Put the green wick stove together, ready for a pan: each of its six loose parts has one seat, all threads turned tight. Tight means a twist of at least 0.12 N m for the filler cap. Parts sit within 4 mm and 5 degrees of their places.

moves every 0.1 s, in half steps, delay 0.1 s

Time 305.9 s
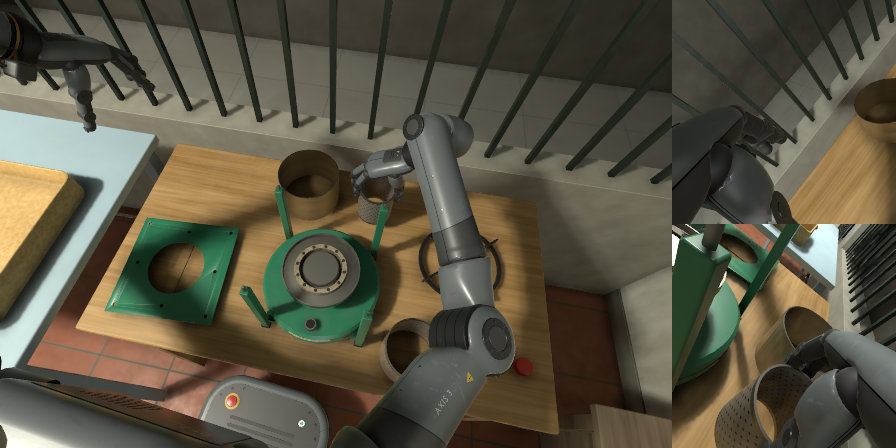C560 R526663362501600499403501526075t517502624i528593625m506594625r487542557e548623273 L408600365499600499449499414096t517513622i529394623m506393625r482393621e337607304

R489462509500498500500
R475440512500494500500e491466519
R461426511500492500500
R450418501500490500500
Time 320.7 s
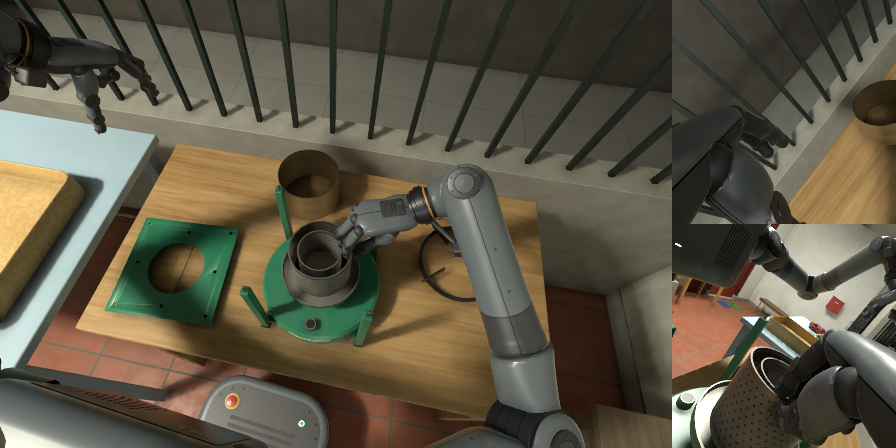C560 R509642316460591488409459495000t517540623i524557625m506556625r486543556e563626242 L411603365500600500448500414087t517505624i528402625m506401625r487460567e337609304

R504480500t500498499i500502499m500502499 L573568506512516492500t500491500i499512500m500512500
R504460498t500495499i500504499m500504499r500499502 L579570505513518490500t500490500i499512500m500512500
R508444494499502498500t500495500i500504499m500504499r500499505 L580570507515520489500t500489500i499511500m500512500
R520436486501502497500i500502500m500503500r500497506 L580570507514522487500t500491500i499512500m500512500
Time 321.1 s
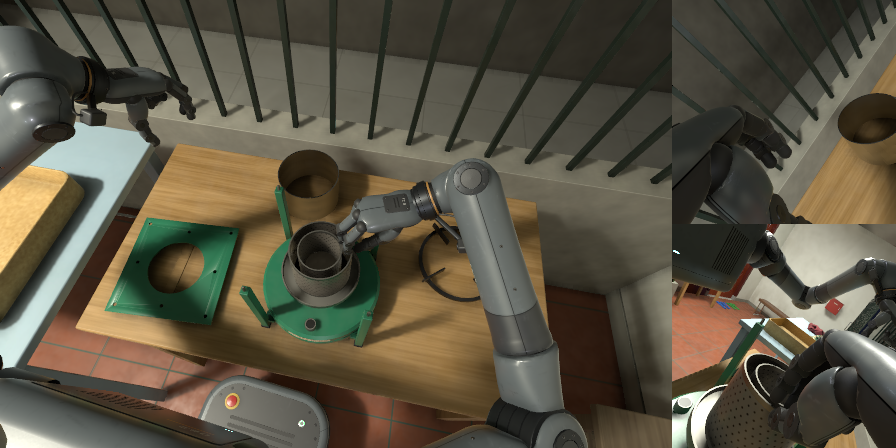C560 R510637316459591488409459495005t517537623i525559624m506559624r486543557e564625243 L426616367506600507439510421060t517493624i527417625m506416625r487459567e341618306

R549442469502502495500t500498501m500501501r500498506 L580570507513522485500t500491500i499510500m500511500
R578456449501502493500t500495501i500503501m500503501r500499505e520460447 L578570508515522484500t500491500i499505500m500505500
R593470440501504493500t500492500i501506500m500506500e519456432 L578574506515522484500t500495500i500501500m500501500
R599482437501506493500m500506500r500500502e514458430 L578576506513522485500t500494499i500505499m500505499r500500499
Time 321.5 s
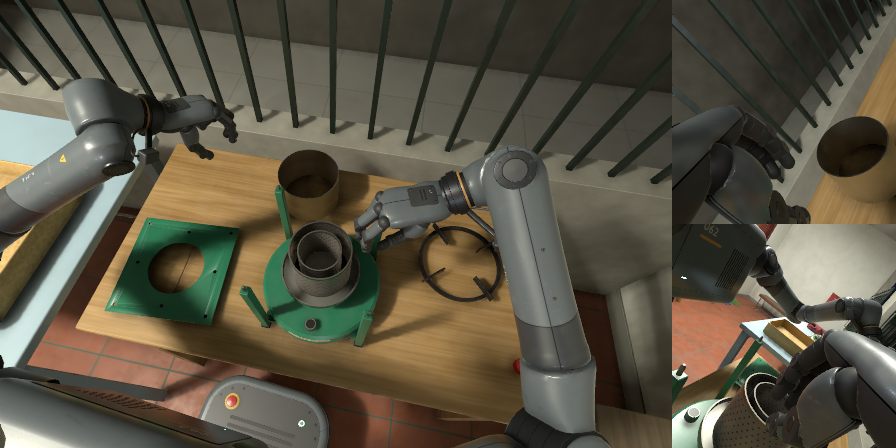C560 R520625310463592490407462497013t517533624i525562624m506562625r487540564e567618237 L444631369518597516429524434036t517482624i526429625m506429625r487459567e347629307

R599490437500506491500e509458428 L572580509511520486500t500498500i500502500m500502500r500501500
R599494437499504489500r500500501 L568582509509520487500t500496499i500502500m500502500
R601496436499504489500 L556580507508516488500t501487497i500505499m500505498r500500498
R599498437500504491500 L545574506506512489500t500499500i500499500m500499500r500499500
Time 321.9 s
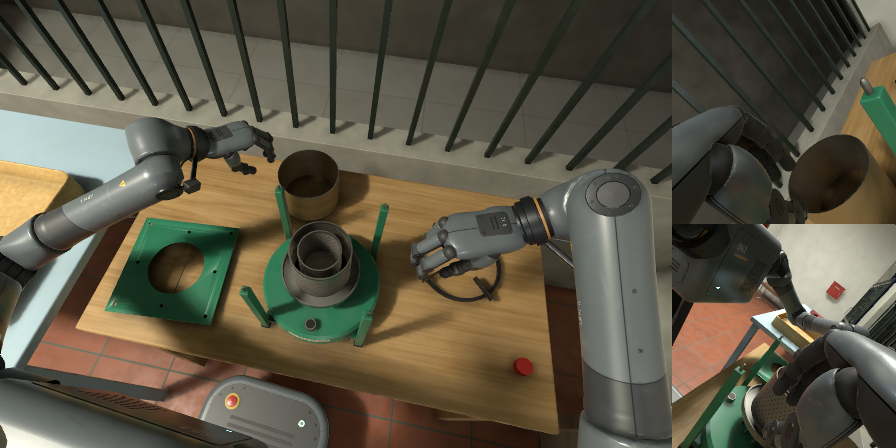C560 R542621297468595493405468500025t516526623i525568624m506568625r487540566e569609221 L461648370530593519422536449029t517477624i525432625m506431624r487460566e354641306

R595500439500504491500e496474458 L528562505504508494500
R585500446499502494500e493472466 L512542503503504497500m500497501
R565502459500502496500e496466477 L503522501r500500501
R543502474500500496500e496464486
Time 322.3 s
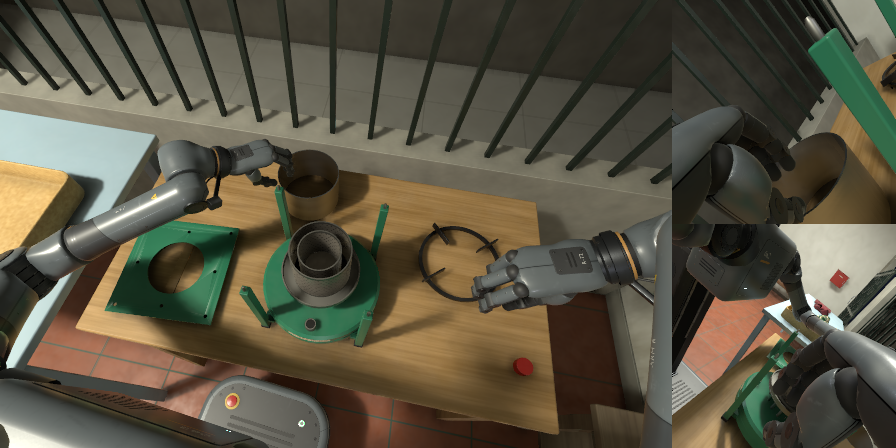C560 R562620284473596495404473503025t516526623i525568624m506568625r487540567e568603211 L468660371537591520421542455027t517475623i526431625m506431624r487459566e358647304

R522504486e498472495
Re497486497
R500502500
hold
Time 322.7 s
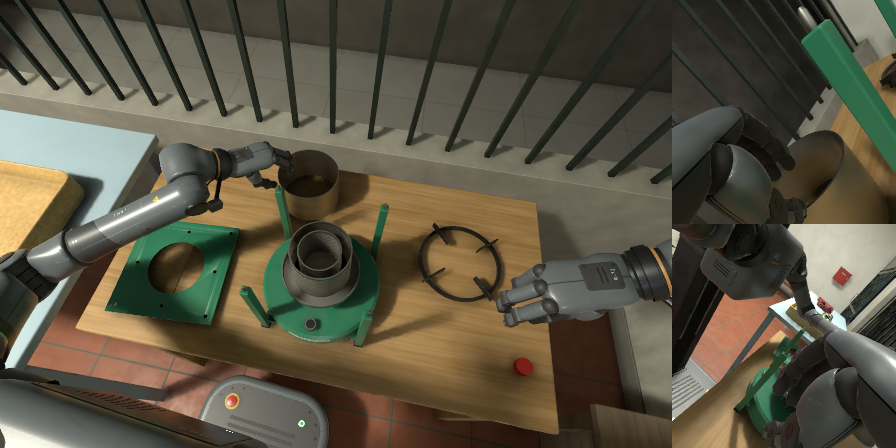C560 R568620280475597495403475503025t516526623i525568624m506568625r487540567e567598209 L468661371537591520421542455028t517476624i526431625m506431624r487459567e358647304

L500500500
hold
hold
R499504498
